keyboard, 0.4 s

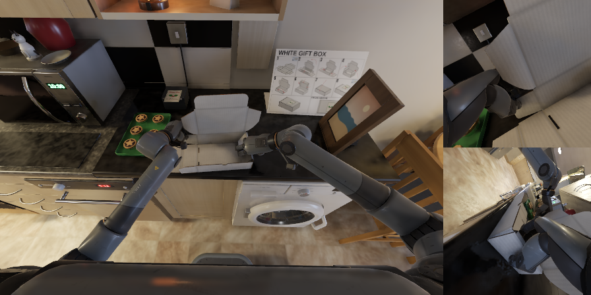R 106 553 400, -15 89 43, -99 -13 -6, 27, tips 16 26 122, 26 70 124, 6 69 124, -14 43 57. L -153 536 476, 25 91 33, 1 33 -94, 0, tips 15 -44 121, 24 -57 126, 6 -57 126, -14 -43 56. Base. Head 1 52. Camera 590, 0 79 61, 100 0 0

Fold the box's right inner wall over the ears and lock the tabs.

R> x1 thumb 1 0 0 index 0 1 1 ring 0 -3 9
